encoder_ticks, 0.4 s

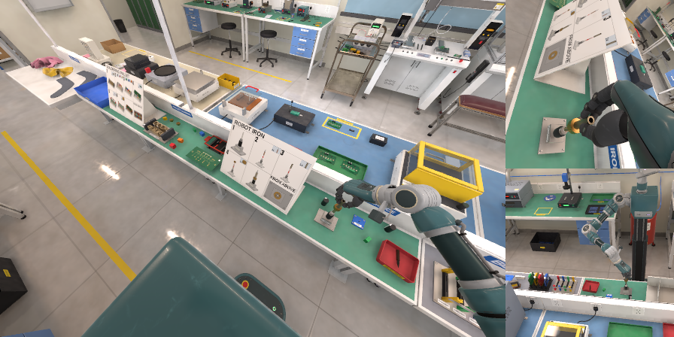R joints 46 45 -57 98 76 -59 -26, 524 -86 182, -1 1 -100, 42 91 0, 6, tips 15 37 124, 23 57 125, 6 58 125, -10 42 57, -22 42 51. Torso joints 894. Base. Camera 115 37 756, 49 34 -80, 56 -83 0
2566,2558,1399,3162,2911,1382,1752,6,15,37,124,23,57,125,6,58,125,-10,42,57,-22,42,51,894,0,0,2048

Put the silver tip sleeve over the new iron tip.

2561,2558,1398,3161,2908,1388,1750,0,15,46,121,22,53,123,6,52,123,-10,42,56,-21,41,52,894,0,0,2048
